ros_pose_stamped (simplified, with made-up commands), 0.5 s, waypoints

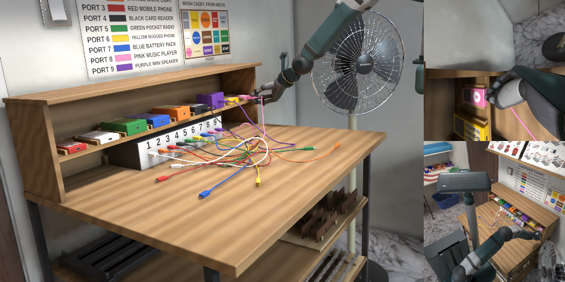R 54 796 902, -43 89 -18, 58 12 -80, 0, tips 22 42 122, 23 53 124, 8 59 126. Base. Camera -1204 9 1117, 75 61 -25, 61 -79 -8
pose: {position: {x: 0.0537, y: 0.7956, z: 0.9017}, orientation: {x: -0.660, y: -0.390, z: -0.053, w: 0.639}}
gripper: {position: 0.0000}
thumb: {thumb_x: 0.0220, thumb_y: 0.0418, thumb_z: 0.1223}
index: {index_x: 0.0235, index_y: 0.0529, index_z: 0.1240}
middle: {middle_x: 0.0082, middle_y: 0.0586, middle_z: 0.1255}
base: {forward: 0.0000, left: 0.0000, turn_left: 0.000}

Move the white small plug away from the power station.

pose: {position: {x: 0.0534, y: 0.7964, z: 0.9017}, orientation: {x: -0.660, y: -0.394, z: -0.051, w: 0.638}}
gripper: {position: 0.0210}
thumb: {thumb_x: 0.0154, thumb_y: 0.0290, thumb_z: 0.1245}
index: {index_x: 0.0236, index_y: 0.0640, index_z: 0.1249}
middle: {middle_x: 0.0064, middle_y: 0.0649, middle_z: 0.1256}
base: {forward: -0.0005, left: 0.0000, turn_left: -0.001}
